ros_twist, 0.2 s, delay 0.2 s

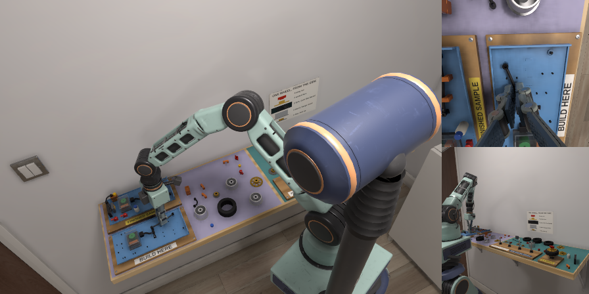R 521 264 49, 0 10 -100, -99 11 1, 4. Base. Camera -161 465 1005, 57 -43 -70, -68 -72 -11

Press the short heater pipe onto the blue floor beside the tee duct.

twist: {linear: {x: 0.002, y: 0.000, z: -0.013}, angular: {x: 0.00, y: 0.00, z: 0.00}}
gripper: {position: 0.000}
cmd_vel: {linear: {x: 0.000, y: 0.000}, angular: {z: 0.00}}
